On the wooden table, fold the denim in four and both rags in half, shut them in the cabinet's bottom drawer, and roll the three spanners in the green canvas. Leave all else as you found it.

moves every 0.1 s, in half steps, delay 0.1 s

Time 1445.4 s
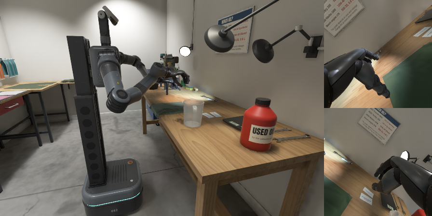C518 R537537515552582523575443534019t517529624i525565625m506565624r486566621e453542420 L526564581533594505407534485070t517512622i529396624m506455578r487460570e436503647

B503500500
B512500500
B526500500
B540500497
B550499494
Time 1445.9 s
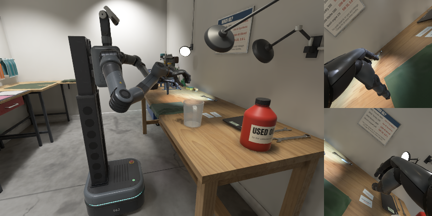C518 R541536517553582524574442534019t517529624i525565625m506565624r486566621e459542422 L529564584534594506408535484070t516513622i529396624m506457575r487460567e440503649

B557499494
B559499496
B558499497
B551499498
B541499498
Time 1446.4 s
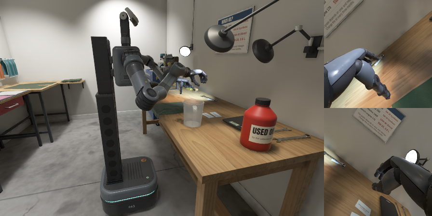C518 R574537524552582523575443534019t517529624i525565625m506565624r486566621e492542431 L563565591533594506407534485070t516513622i529396624m506457575r487460567e476503657

B529499499
B514499500
hold
hold
hold
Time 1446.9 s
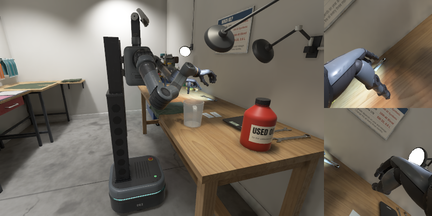C518 R584538526552582523575443533019t517529624i525565625m506565624r486566621e499542432 L573565593533594505407534485070t516513622i529396624m506457575r487460567e484503659

hold
hold
hold
hold
hold
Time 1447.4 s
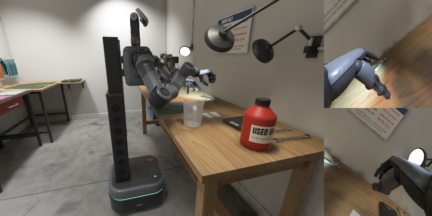C518 R584537527552582523575443533019t517529624i525565625m506565624r486566621e500542432 L572565593533594505407534485070t516513622i529396624m506457575r487460567e483503659

hold
L516504512498498504500t501499500i500501500 B500500500
L530508526499496506500t500494502i499506501
L534508530499496506500t500488502i499511501
L532508529498496508500t500485501i499509499
